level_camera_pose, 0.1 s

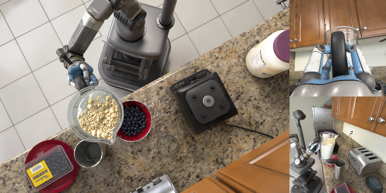R -155 784 116, 39 -70 -60, -21 57 -80, 0, tips 0 -8 118, 7 0 117, 0 5 117, -4 0 117. Camera 1149, 2 99 11, 100 -2 0
R461696279539430440479557420000t500500500i500500500m500500500r500500500

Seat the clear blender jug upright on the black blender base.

R463694280538426445482553417000t500522482i469500471m500471471r527500472
